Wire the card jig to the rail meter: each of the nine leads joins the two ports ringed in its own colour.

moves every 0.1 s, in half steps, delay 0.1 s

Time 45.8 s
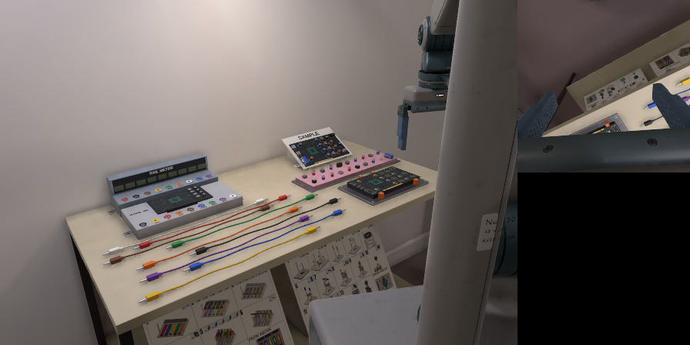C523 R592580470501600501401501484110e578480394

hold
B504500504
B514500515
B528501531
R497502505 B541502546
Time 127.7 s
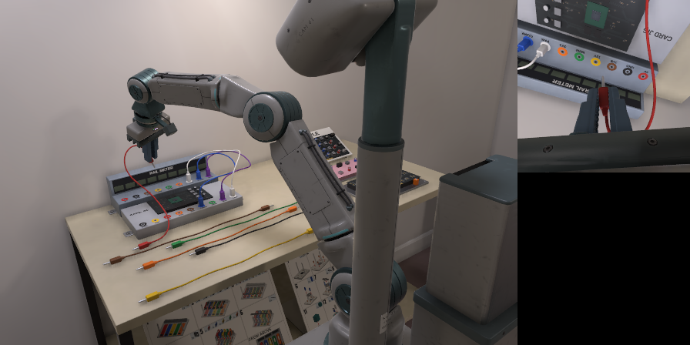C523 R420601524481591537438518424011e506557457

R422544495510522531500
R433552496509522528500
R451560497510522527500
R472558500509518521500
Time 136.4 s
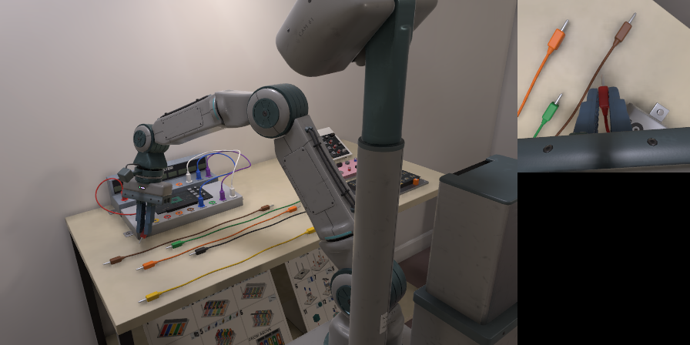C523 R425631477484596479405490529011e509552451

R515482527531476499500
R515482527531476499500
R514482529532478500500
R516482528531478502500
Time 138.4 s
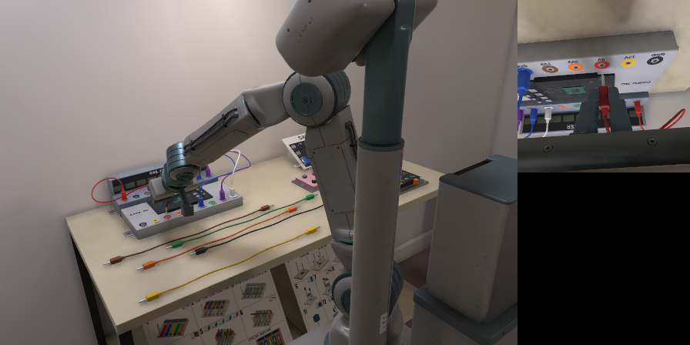C523 R434623500461571559417501444011e526540430

hold
R499508502
R499516502
R500520500
R500516500
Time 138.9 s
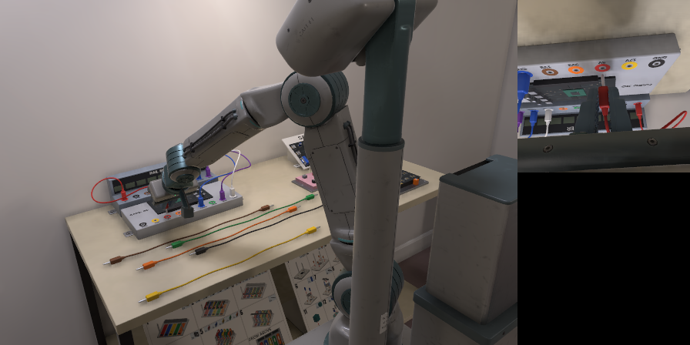C523 R434625500462571559417501445011e525540430

R500514500
R500512500
hold
hold
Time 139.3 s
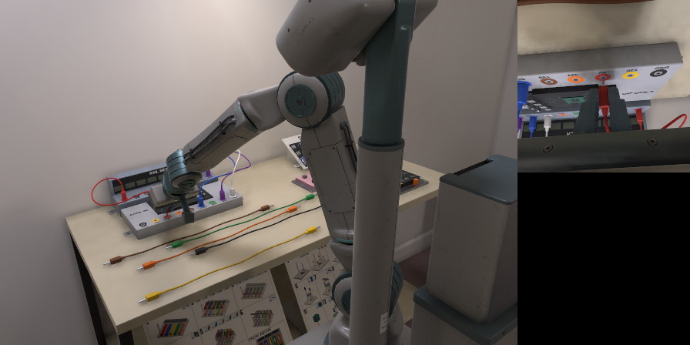C523 R434628500461571559417500445011e523541431

R501516503
R501530503
R497536505
R495536509
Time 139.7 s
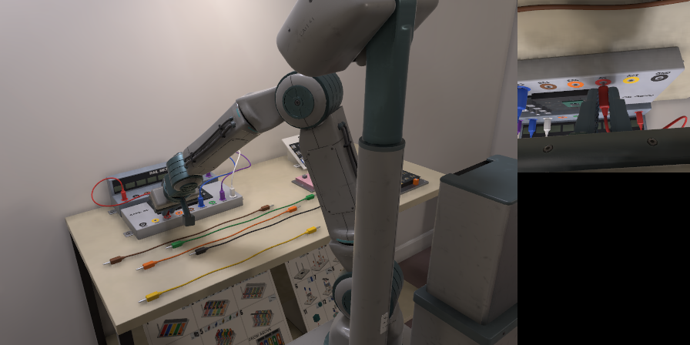C523 R434630500461571559417500444011e522541431

R496534507
R500528504
R499520502
R499512502
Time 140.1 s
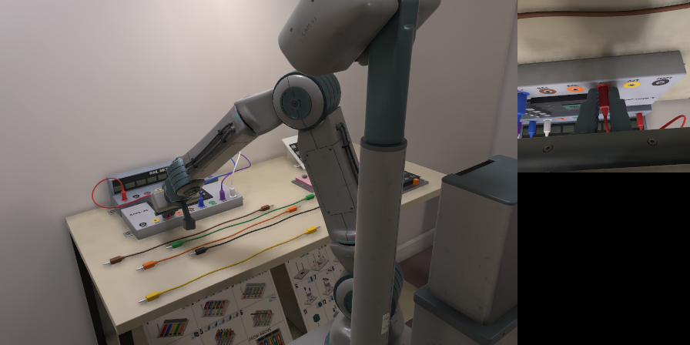C523 R434631500460570560417500444011e521541431

R502506501
R502500501
hold
hold
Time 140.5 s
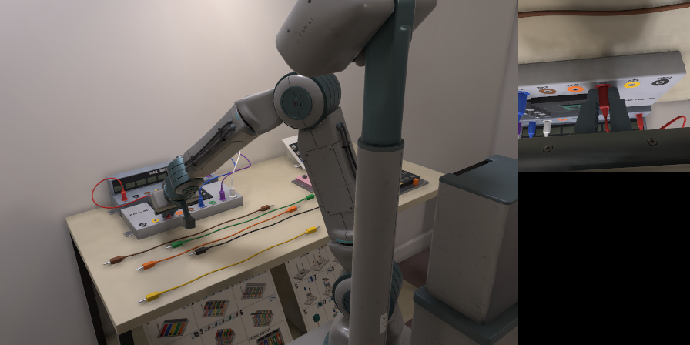C523 R434631500461571559417500444011e522541431

R502500501500500500511
hold
hold
hold
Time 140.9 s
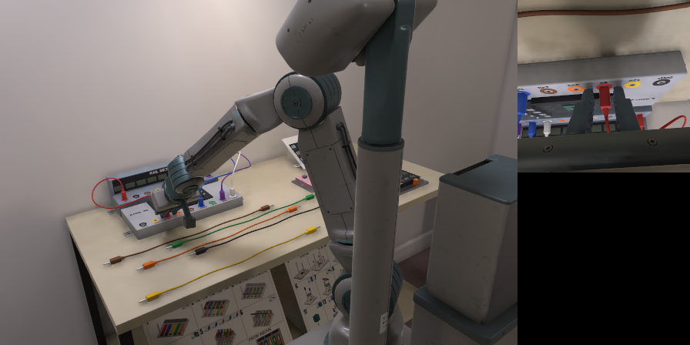C523 R435631500461571559417500444022e522541431

R501496498
R506484490499498495500
R513470482496494491500
R520466481494486483500
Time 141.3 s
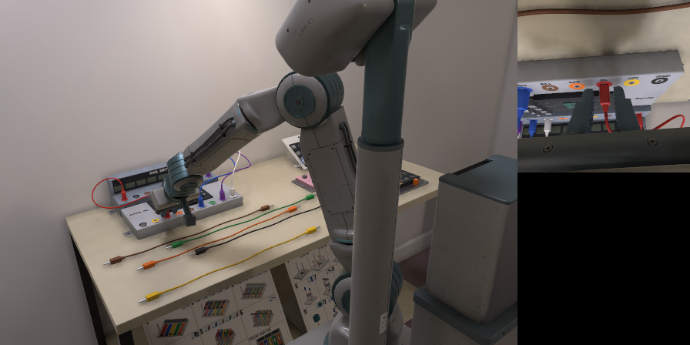C523 R435629499462572558418502443022e523541431

R527474485492480474500
R531486495489478471500
R535496504489476471500
R539500508489476471500
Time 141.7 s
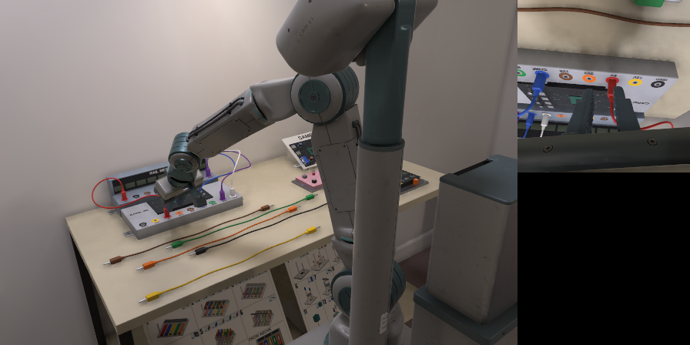C523 R441624497469582548427512432022e529539430

R540502511491478472500
R538502510491478472500
R540504511489476471500
R540502514492476470500
